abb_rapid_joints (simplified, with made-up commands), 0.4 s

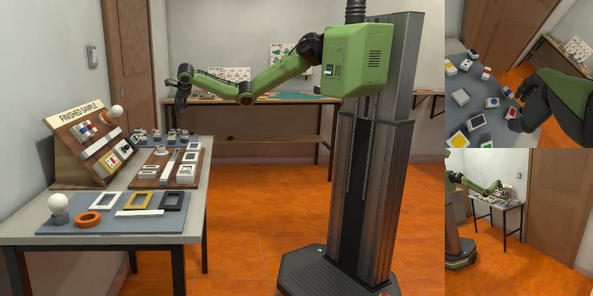R joints 33 45 78 -110 76, 479 -579 927, -1 -1 -100, -20 -98 1, 43, tips 15 18 124, 24 76 125, 7 76 125, -10 40 66. Torso joints 669. Base. Camera 998 822 1200, -45 -85 -28, -88 47 -1
MoveAbsJ [32.8,45.0,78.1,-110.5,76.1], v10, fine, tool0;
g_MoveTo 42.6;
Set_thumb [15.4,18.0,124.1];
Set_index [23.6,75.6,125.4];
Set_middle [6.8,75.6,125.3];
Set_ring [-10.0,40.1,65.7];
Set_torso [669.1];
Set_base [0.0,0.0,0.0];

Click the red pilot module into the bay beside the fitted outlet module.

MoveAbsJ [32.8,44.8,78.3,-110.6,76.2], v100, fine, tool0;
g_MoveTo 42.4;
Set_thumb [15.5,17.4,124.1];
Set_index [23.9,75.7,125.4];
Set_middle [6.9,75.7,125.3];
Set_ring [-9.9,40.3,65.0];
Set_base [3.8,-0.1,-3.2];
